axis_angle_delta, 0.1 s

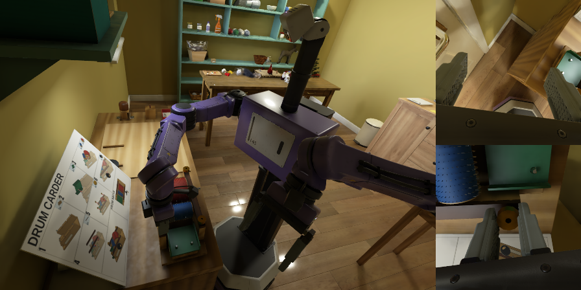R 587 12 120, -1 0 -100, 24 97 0, 26. L 490 270 295, 50 1 -87, 3 -100 0, 94. Base. Camera 754 355 698, -58 -57 -58, -76 64 13

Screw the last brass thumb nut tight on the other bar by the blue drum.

right position: 0.0 0.0 -0.6; rotation: 0.12 -0.98 0.19 0.1; gripper: 1.7
left position: 0.0 0.0 0.0
base: 0.0 0.0 0.0
